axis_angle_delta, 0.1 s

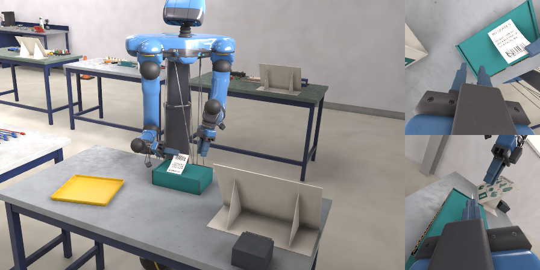R 501 -170 141, 65 76 0, 53 -46 72, 0. L 636 -84 191, 3 -21 -98, -99 -14 0, 27. Base. Camera 2232 -646 894, -89 31 -34, 32 95 4

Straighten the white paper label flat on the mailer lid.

right position: -0.1 0.1 -0.3; rotation: 0.69 0.73 0.00 7.1; gripper: 0.0
left position: 0.0 0.0 0.0
base: 0.0 0.0 0.0
